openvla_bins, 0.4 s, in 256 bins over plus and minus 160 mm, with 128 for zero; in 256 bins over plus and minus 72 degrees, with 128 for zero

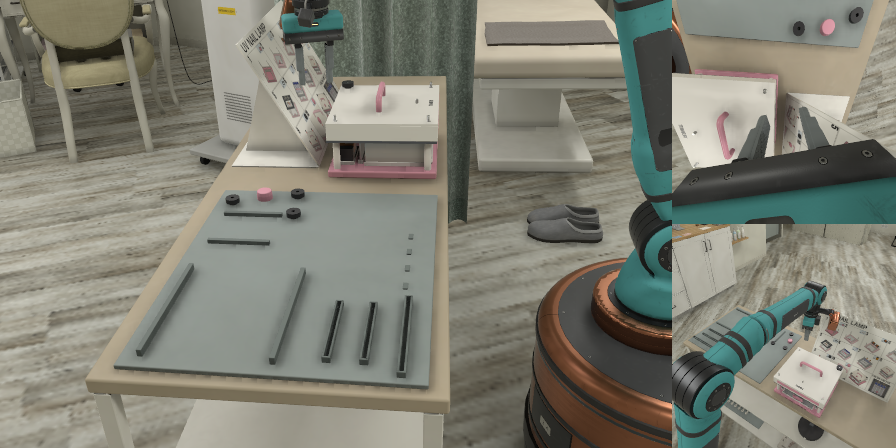R -39 -287 1357, 5 87 48, -99 12 -11, 42. Camera 610, -5 -87 -48

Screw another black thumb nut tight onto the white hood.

111 180 95 126 76 99 98
